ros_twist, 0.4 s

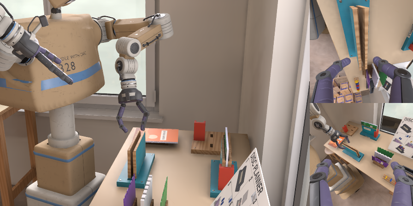R 286 -320 1265, 38 64 -66, 76 -63 -17, 126, tips 0 -74 146, 0 74 147. L 324 13 977, 26 -27 -93, 94 28 18, 48, tips 0 34 146, 0 -31 147. Base. Camera 954 -1121 1500, -41 86 -31, 90 43 0

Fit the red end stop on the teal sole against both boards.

right_twist: {linear: {x: 0.001, y: 0.003, z: 0.001}, angular: {x: 0.00, y: 0.00, z: 0.00}}
right_gripper: {position: 0.126}
right_thumb: {thumb_x: 0.000, thumb_y: 0.000, thumb_z: 0.000}
right_index: {index_x: 0.000, index_y: 0.000, index_z: 0.000}
left_twist: {linear: {x: 0.092, y: 0.239, z: 0.044}, angular: {x: -0.04, y: 0.12, z: 0.00}}
left_gripper: {position: 0.063}
left_thumb: {thumb_x: 0.000, thumb_y: 0.000, thumb_z: 0.000}
left_index: {index_x: 0.000, index_y: 0.000, index_z: 0.000}
cmd_vel: {linear: {x: 0.000, y: 0.000}, angular: {z: 0.000}}
